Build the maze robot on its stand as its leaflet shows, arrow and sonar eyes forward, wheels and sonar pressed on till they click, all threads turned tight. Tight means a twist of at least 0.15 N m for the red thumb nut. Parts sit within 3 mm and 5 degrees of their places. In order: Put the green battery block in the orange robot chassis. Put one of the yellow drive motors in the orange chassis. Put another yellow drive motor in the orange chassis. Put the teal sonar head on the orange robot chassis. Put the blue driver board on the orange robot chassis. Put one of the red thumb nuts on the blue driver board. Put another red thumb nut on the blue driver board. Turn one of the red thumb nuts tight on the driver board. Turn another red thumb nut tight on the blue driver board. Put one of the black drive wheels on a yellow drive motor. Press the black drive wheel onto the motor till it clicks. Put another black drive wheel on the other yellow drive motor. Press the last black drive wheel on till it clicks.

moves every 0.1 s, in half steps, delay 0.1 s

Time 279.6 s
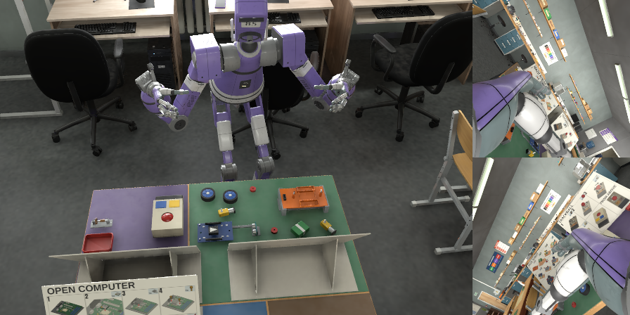C545 R443763594596497473473503404096t515488623i521606624m504606625r487607622e425834652 L581760598411483457457499590096t515512623i521394624m504394625r487393622e601829684

hold
R500494500e490492516 L500492500e510488510
R499478501e476474535 L499476501e524462527
R500460503e470456547 L500460503499500499500e533440535
R500450503497500500500e470444544 L500450503e531428534
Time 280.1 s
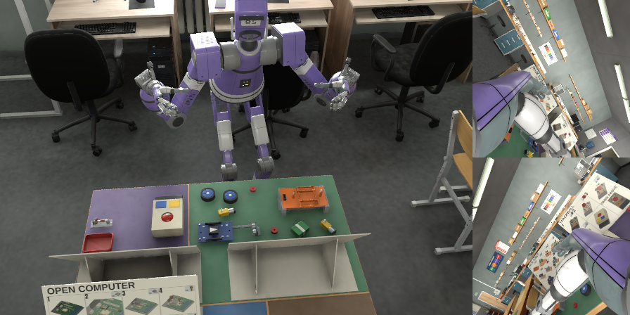C545 R443759594596497473473502404096t515488623i521606624m504606625r487607622e420829658 L581755598411483458457499590096t515512623i521394624m504394625r487393622e605822688

R500452500e476444538 L500452500e526430531
R500464497e485450535 L500466497e516440530
R500484497503500500500e487468533 L501486499501500501500e513458527
Re492486523 L501500499e509480517
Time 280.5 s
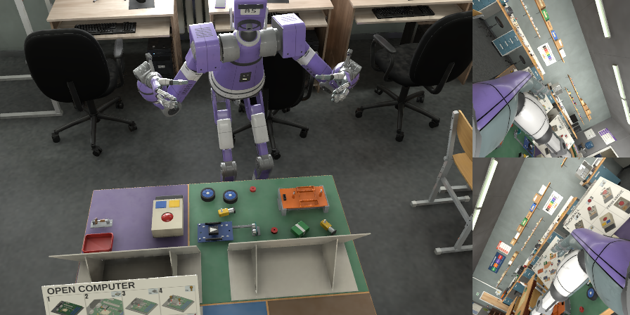C545 R443751594596497473473502404096t515488623i521606624m504606625r487607622e417819665 L581747598411483458457500590096t515512623i521394624m504394625r487393622e609809694

R500504500
R500500500
hold
hold
B501499500
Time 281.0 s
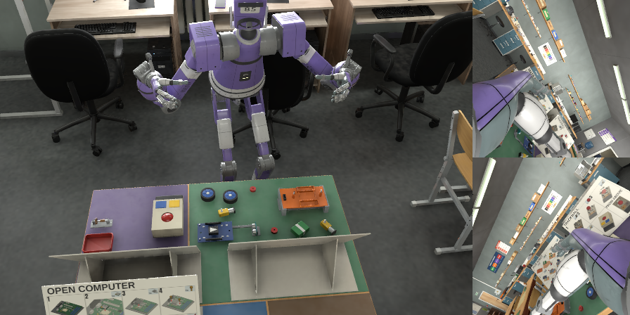C545 R443752594596497473473502404096t515488623i521606624m504606625r487607622e416819666 L581748598411483458457499590096t515512623i521394624m504394625r487393622e609809695

B503496499
B506491497
B509487496
B511483495
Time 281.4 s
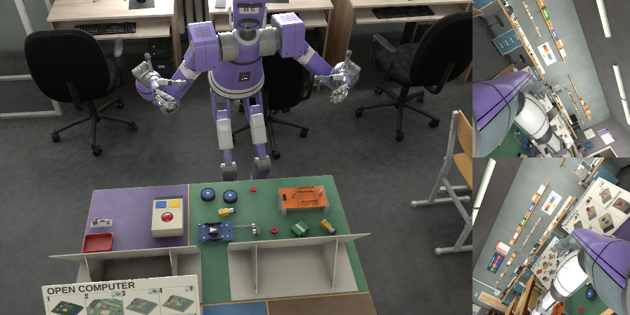C545 R440752592596497472472502404096t515488623i521606624m504606625r487607622e413819664 L578748595411483458458499591096t515512623i521394624m504394625r487393622e607809692

B514479494
B516475493
B519472492
B521470491
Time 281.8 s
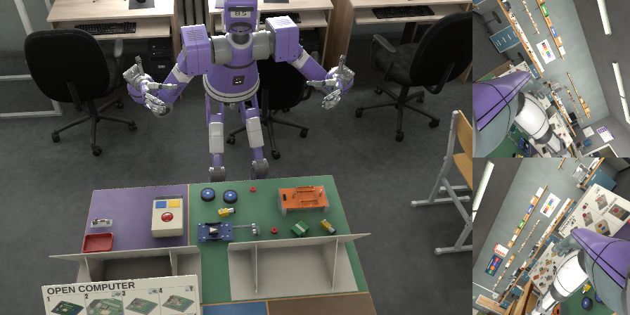C545 R430752584596497471471502404096t515488623i521606624m504606625r487607622e405819657 L568748585410483460459499591096t515512623i521394624m504394625r487393622e599809681

B522467490
B523465489
B525463489
B526461488
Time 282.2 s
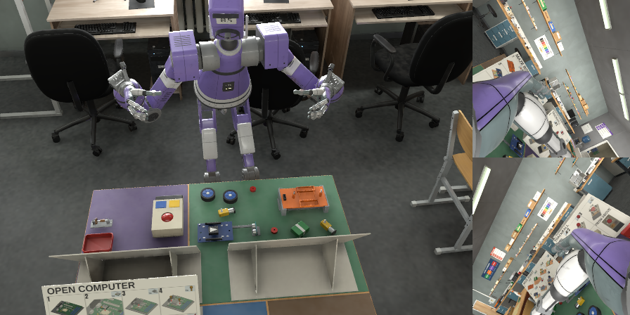C545 R415751574595497468468502405096t515488623i521606624m504606625r487607622e392819648 L553748570409483463462499593096t515512623i521394624m504394625r487393622e587809665

B527459488
B527459488
B528458488
B526460488
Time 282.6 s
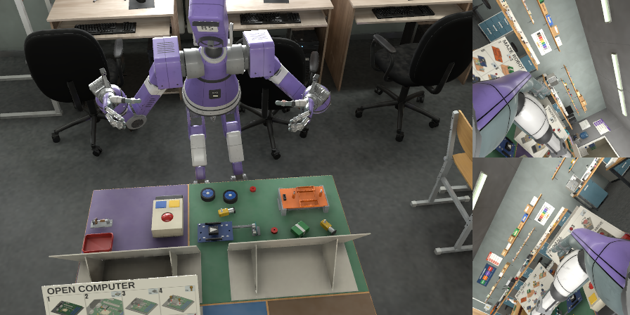C545 R396752562593497464464503407096t515488623i521606624m504606625r487607622e376819636 L535748553408483466465499594096t515512623i521394624m504394625r487393622e572809647

B526460488
B526461488
B525463489
B523466490
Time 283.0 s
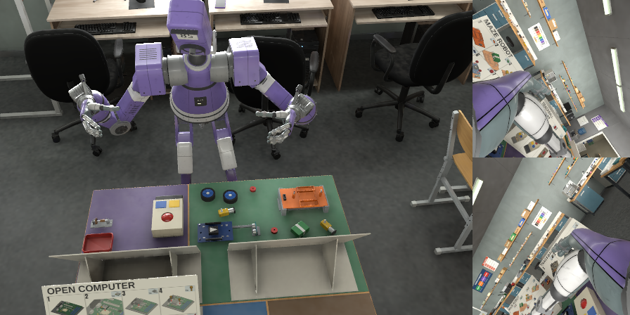C545 R379752551592497461461503408096t515488623i521606624m504606625r487607622e361819627 L516748538406483469469499595096t515512623i521394624m504394625r487393622e557809631

B521468490
B519471491
B517474492
B516477494
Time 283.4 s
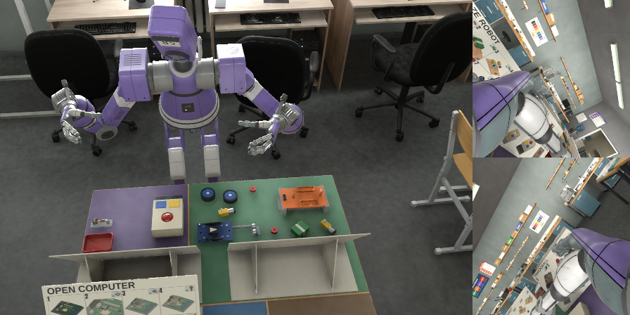C545 R365752544591497459459502409096t515488623i521606624m504606625r487607622e349819619 L502748527406483471471499596096t515512623i521394624m504394625r487393622e545809619

B513481494
B511485495
B508489497
B505493498
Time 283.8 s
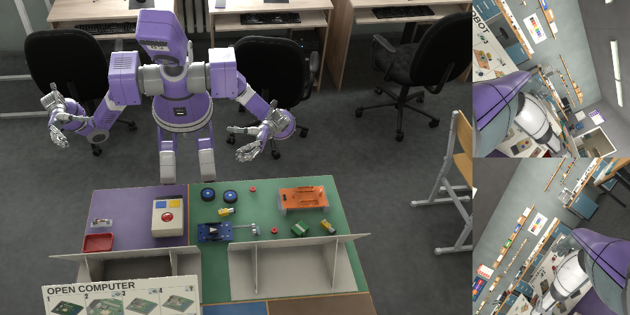C545 R357752539591497458458502409096t515488623i521606624m504606625r487607622e343819615 L495748521405483473472499596096t515512623i521394624m504394625r487393622e539809612

hold
hold
hold
hold
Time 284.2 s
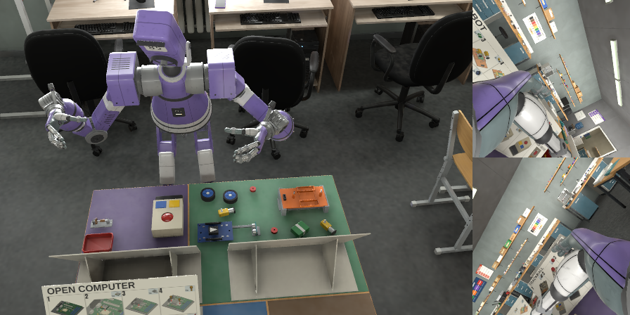C545 R357751539590497458458502409096t515488623i521606624m504606625r487607622e342819615 L494748521405483473473499596096t515512623i521394624m504394625r487393622e538809611

hold
hold
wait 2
Li499500500m500507500r500502500
Li497500500m500533494r500520501
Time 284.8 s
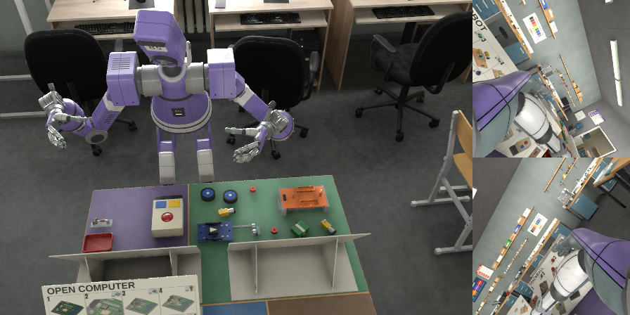C545 R357752539590497458458502409096t515488623i521606624m504606625r487607622e342819615 L494748520405483473473499596096t515512623i521394624m504394625r487393622e538809611

Li495500500m501555473r501551487
Li495500500m502551457r502562458
Lm502528461r502542447
Lm501508478r502515462
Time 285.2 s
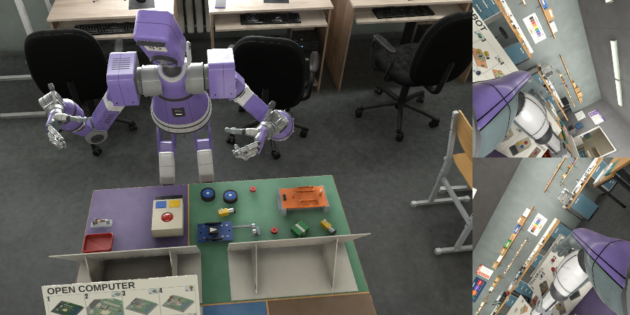C545 R357752539590497458458502409096t515488623i521606624m504606625r487607622e342819615 L494748520405483473473499596073t515512623i516395624m505453591r489455595e538809611

Lm500502492r501500484
Lm500500495r500500494
Lm500500496r500500497
hold
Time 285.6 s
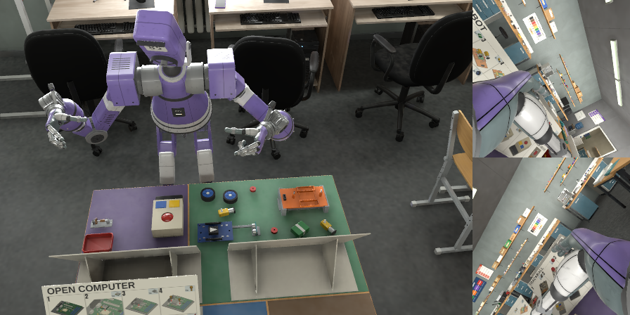C545 R357752539590497458458502409096t515488623i521606624m504606625r487607622e342819615 L494748520405483473473499596072t515512623i515395624m506456576r490460567e538809611

hold
L513514496496498487500t500499500i500504501
L525528491491496475500t500494502i500512502
L538542487486496460500t500488501i500516501
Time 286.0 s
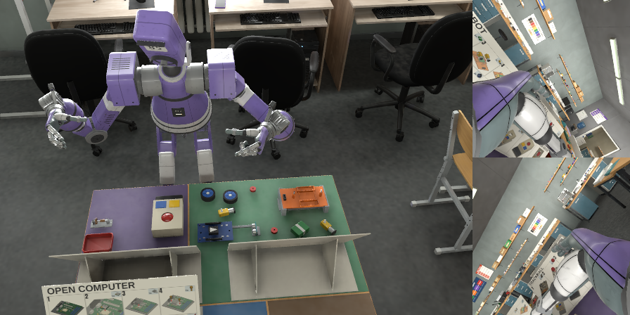C545 R357752539590497458458502409096t515488623i521606624m504606625r487607622e342819615 L496751519405490472471504596068t515511623i515400625m506456574r490460566e538809612

L545550486483496452500t500485501
L551556483483498446500i500504500
L551558483482500445500t500496500i500506500
L549556482482502445500t500484500i501518500m500500497r500500497
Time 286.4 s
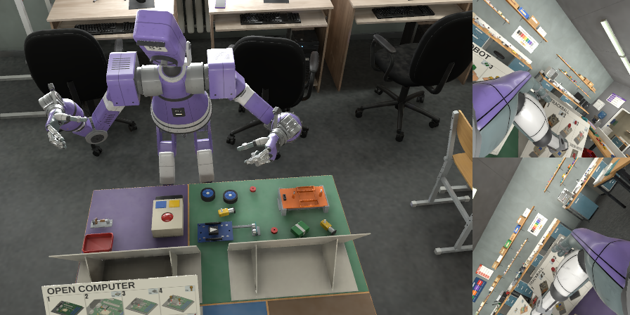C545 R357752539590497458458502409096t515488623i521606624m504606625r487607622e342819615 L506763516407521470476526593047t515496625i515412625m506456574r490460566e540807612

L548556480483502443500t500499500i499500500m501500500r500500499
L547558482483504443500i500494500m500500501r500500501
L548558483486508443500
L548560483486510443500r500500501
